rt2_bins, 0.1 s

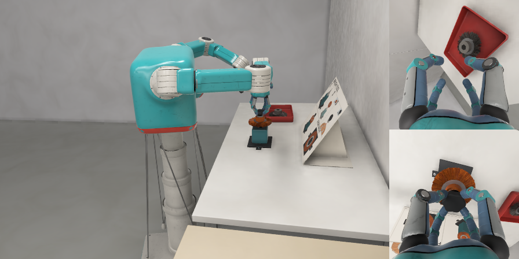R 417 38 162, -1 1 -100, 73 68 0, 34, tips 0 -24 122, 24 0 122, 0 24 122, -24 0 122. L 510 362 166, 65 13 -75, -29 -86 -41, 54, tips 0 34 123, 33 0 123, 0 -34 123, -34 0 123. Base. Camera 145 -1443 709, -2 92 -38, 100 -1 -8

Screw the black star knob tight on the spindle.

0 128 128 128 127 128 88 215 128 128 128 128 128 128 128 128 128 128 128 128 128 128 128 128 128 128 145 128 128 128 128 128 128 128 128 128 128 128 128 128 128 128
